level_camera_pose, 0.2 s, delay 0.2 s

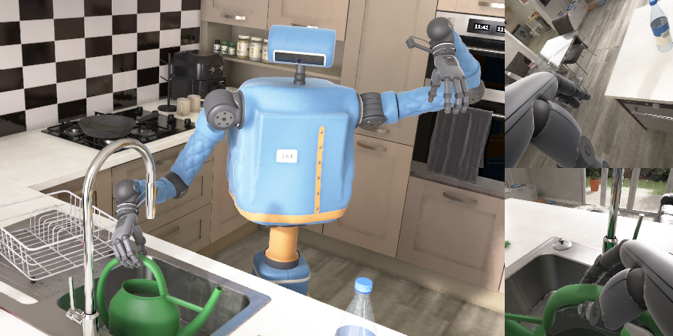R -252 817 1480, 52 80 -29, -41 -6 -91, 9, tips 14 35 122, 25 67 124, 6 55 125, -13 55 121. L 562 370 1679, 0 100 0, -22 0 97, 96, tips 17 13 122, 29 -106 123, 6 -107 125, -18 -107 121. Camera 935, 2 34 94, 100 -7 0
R437704620552580471459494409009t500500500i500500500m500500500r500500500 L640592670500600500478500597096t500500500i500500500m500500500r500500500

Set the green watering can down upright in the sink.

R437699620552580470459492409000t508536481i498478492m500487493r500495498 L641592670500600500478500597096
